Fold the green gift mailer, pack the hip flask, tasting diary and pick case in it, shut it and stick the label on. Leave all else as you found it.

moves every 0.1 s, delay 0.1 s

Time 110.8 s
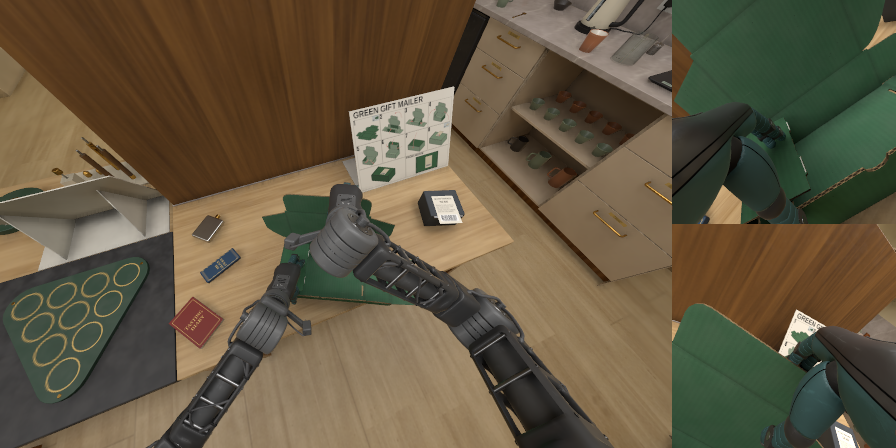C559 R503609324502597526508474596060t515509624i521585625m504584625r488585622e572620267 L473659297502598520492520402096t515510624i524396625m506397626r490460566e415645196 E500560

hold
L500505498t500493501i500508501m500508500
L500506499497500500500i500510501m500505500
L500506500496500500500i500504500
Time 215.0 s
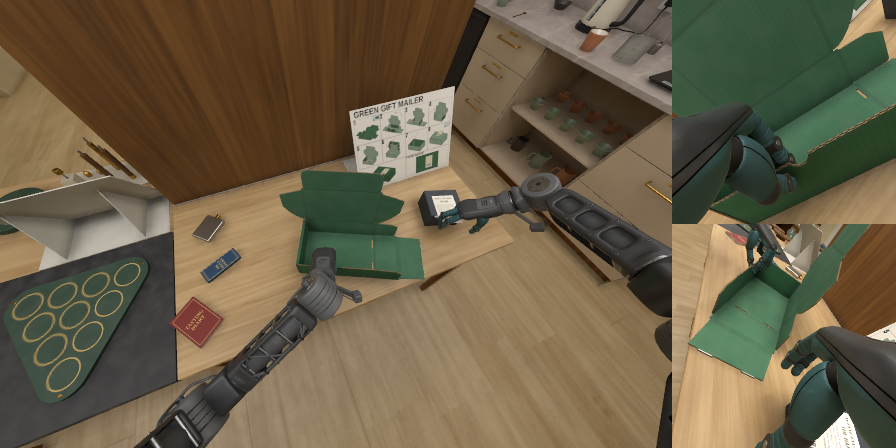C559 R595653340491600501402491517085t515497624i523597626m506597625r490540566e628578255 L496663308500599511502511401000t515462624i525451625m506450625r490457555e430646223 E500560

Rt546536495i502524491m500514499r500500518
Rt557563478i502535482m499533493r497523546
Rt537580459i502533478m499548480r494574547
Rt497574455i501520483m499534484r493600512
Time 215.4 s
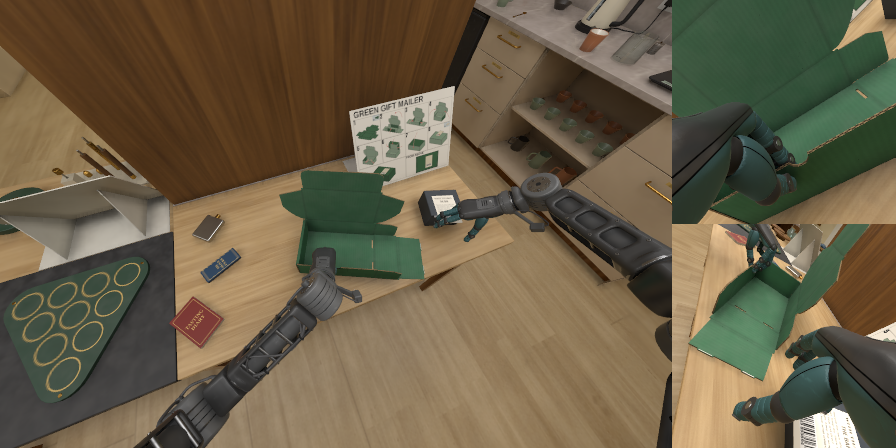C559 R595653340491600501402491517073t561528620i525620617m506613624r490541589e628578255 L496663308500599511502511401000t515462624i525451625m506450625r490457555e430646223 E500560

Rt482547470m499519487r496578484
Rt482522486i501506494m499508492
Rr500511490
R498504500500500499500t495502500
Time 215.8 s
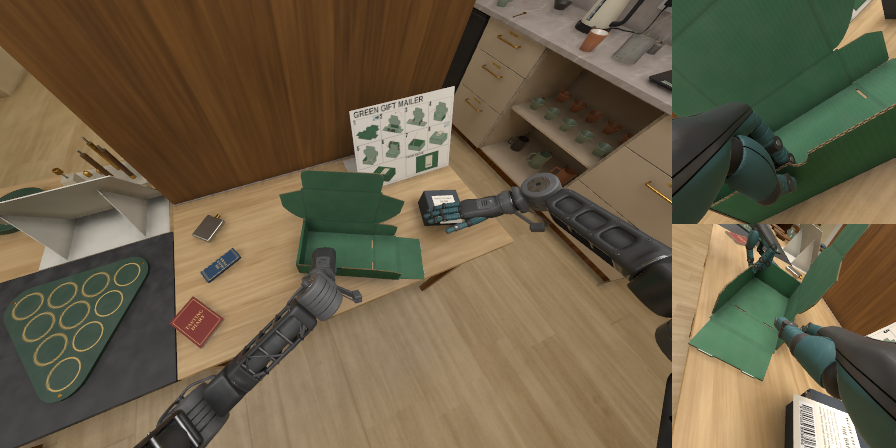C559 R595653340491600501402491517029t560602575i526641599m504650605r483641601e628578255 L496663308500599511502511401000t515462624i525451625m506450625r490457555e430646223 E500560

R491519504500501498500t497501500 L500501500e497499503
R482536508499503496500 L500502500e493497505
R477545510499504495500 L499503500e492497506
R476543511500504495500 L499504501t505469484r500499500e493498506
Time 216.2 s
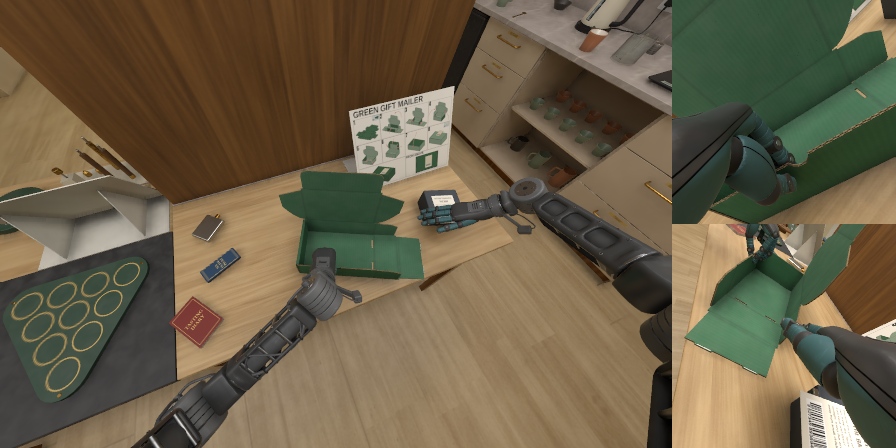C559 R590663342495600500402495520030t555604574i527643597m504653602r483645597e622583260 L496663308500599511502511401000t515462624i525451625m506450625r490457555e428645224 E500560

R475534509500503496500 L499505500e495499504
R472523507500502498500 L499506500
R467512504500501499500
R467504500
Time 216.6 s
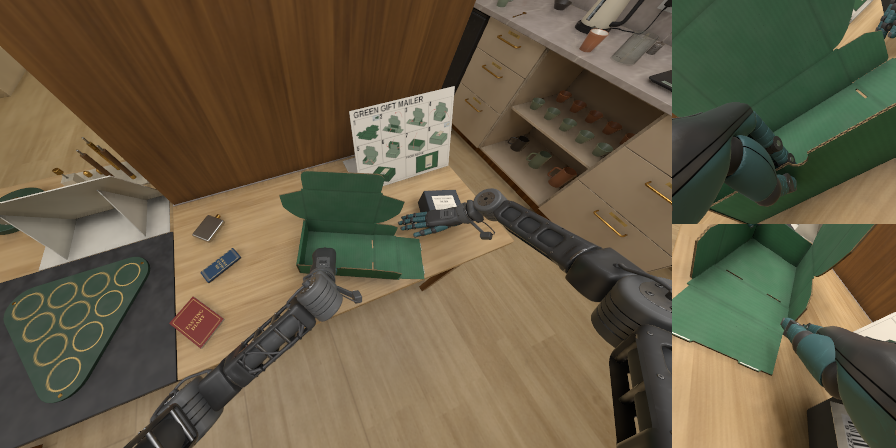C559 R580676345500600500403500524030t555604574i527643597m504653602r483645597e616588264 L496663308500599511502511401000t515463623i525452625m506450625r490457555e426645225 E500560

R477499490
R489498479e515490490
R493498472i500501499
R489498472
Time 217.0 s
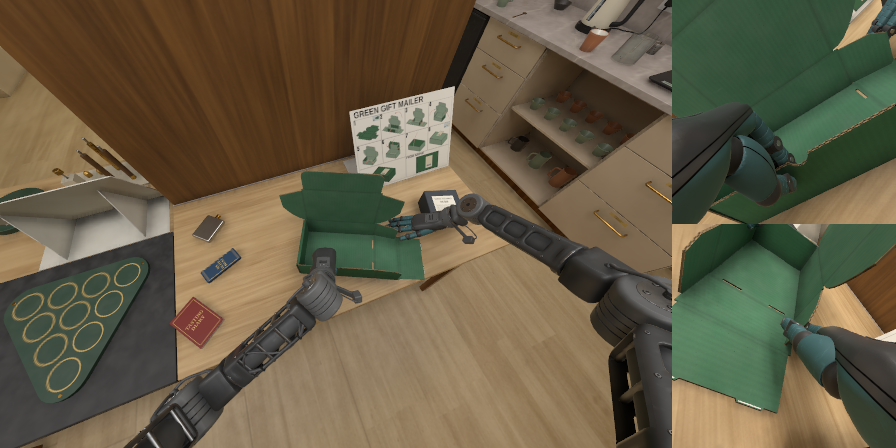C559 R570677341501600500403501524030t555604574i527643597m504653602r483645597e618586264 L496663309501599511502511401000t515462623i525452625m506450625r490457555e426645225 E500560

R485499473i502501498
R483498475
R481497477i503501498
R479497480i502500499
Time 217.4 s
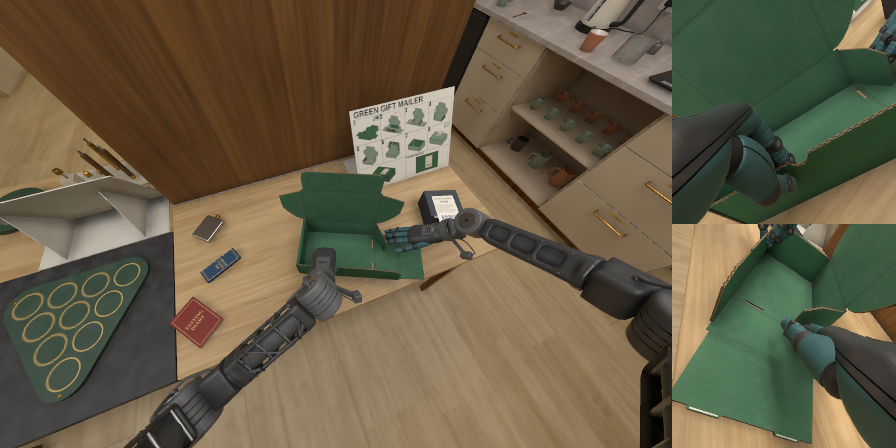C559 R565676330500600500403500525030t555604574i526644597m504653602r483645597e624583258 L496663309501599511502511401000t515463623i525452625m506450625r490457555e426645225 E500560

R476498485i502500500e499493503
R473499490i500499501
R471500496i499500501m502501499
R471503500
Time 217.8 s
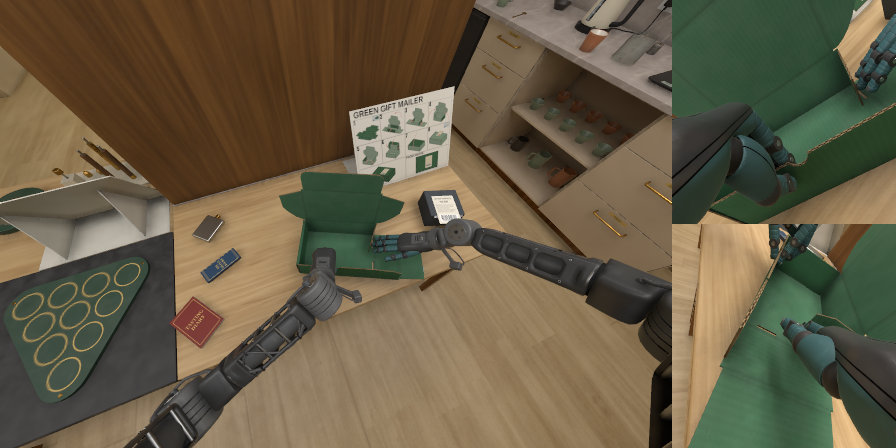C559 R553675323500600500403500524029t555604574i528644596m504652603r483645597e623581260 L496664309501599511502511401000t515463623i525452625m506450625r490457555e426645225 E500560

R474503509
R478502515r499501499
R487501511m499500500
Rr499501498
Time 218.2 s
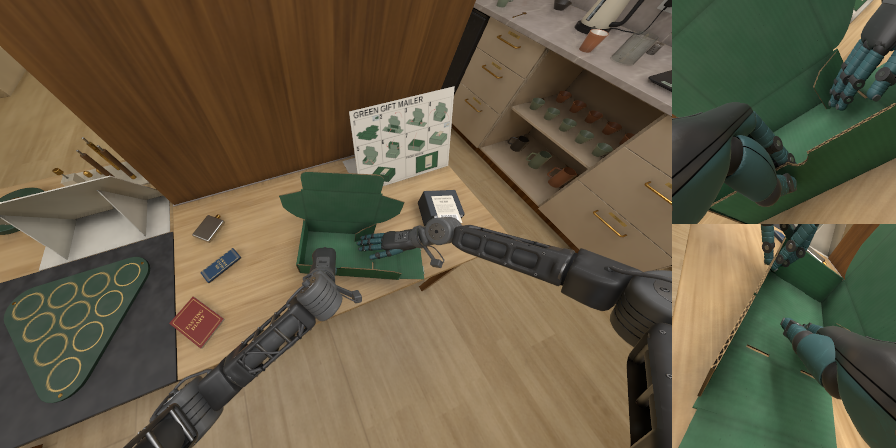C559 R543676327500600500403500524030t555604574i527644597m505653602r483645598e617583266 L496663309501599511502511401000t515463623i525452625m506450625r490457555e426645225 E500560

hold
Rr499501498
R500500500r499499500
R503500499r499499501
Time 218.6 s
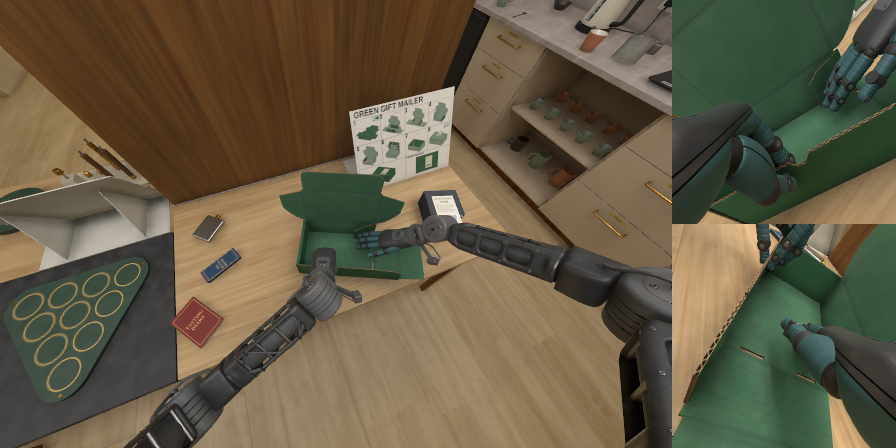C559 R542676327500600500403500524030t555604574i527644597m504653602r483646596e617583266 L496663309501599511502511401000t515462623i525452625m506450625r490457555e426645225 E500560

R518500496e509496493 L499507499
R534500491r499499501
R545500490r499499502 L500508499
R549500489r499500500 L499509499
